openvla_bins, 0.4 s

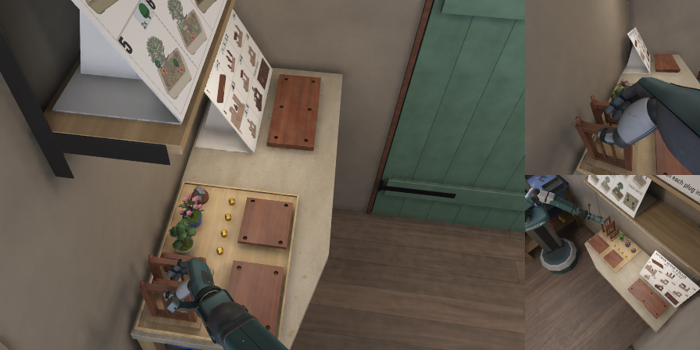R -195 232 1035, -72 33 62, 19 -76 62, 28, tips 15 26 124, 21 68 125, 4 68 125. Base. Camera 2010, 0 -63 -77

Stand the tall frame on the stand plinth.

117 140 146 128 126 126 73 128 128 128 128 128 128 128 128 128 128 128 128
